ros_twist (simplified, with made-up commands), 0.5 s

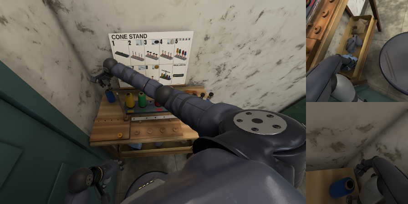R 721 -77 131, -1 0 -100, 93 37 -1, 56, tips 15 11 125, 24 82 126, 6 82 125, -10 40 66, -21 40 59. L 267 97 -22, -13 25 -96, -34 90 28, 96, tips 15 12 123, 21 -106 124, 4 -106 125, -13 -107 122, -28 -104 102. Base. Head -33 52. Camera 113 -41 661, 52 -33 -79, -54 -84 0

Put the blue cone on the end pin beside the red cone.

right_twist: {linear: {x: -0.001, y: 0.005, z: -0.023}, angular: {x: 0.00, y: 0.00, z: 0.00}}
right_gripper: {position: 0.046}
right_thumb: {thumb_x: 0.000, thumb_y: 0.010, thumb_z: -0.001}
right_index: {index_x: -0.001, index_y: -0.005, index_z: -0.001}
right_middle: {middle_x: 0.000, middle_y: -0.005, middle_z: -0.001}
right_ring: {ring_x: 0.000, ring_y: 0.000, ring_z: 0.000}
right_little: {little_x: 0.000, little_y: 0.000, little_z: 0.000}
left_twist: {linear: {x: 0.000, y: 0.000, z: 0.000}, angular: {x: 0.00, y: 0.00, z: 0.00}}
left_gripper: {position: 0.096}
left_thumb: {thumb_x: 0.000, thumb_y: 0.000, thumb_z: 0.000}
left_index: {index_x: 0.000, index_y: 0.000, index_z: 0.000}
left_middle: {middle_x: 0.000, middle_y: 0.000, middle_z: 0.000}
left_ring: {ring_x: 0.000, ring_y: 0.000, ring_z: 0.000}
left_little: {little_x: 0.000, little_y: 0.000, little_z: 0.000}
cmd_vel: {linear: {x: 0.000, y: 0.000}, angular: {z: 0.000}}
head: {pan: 0.00, tilt: 0.00}
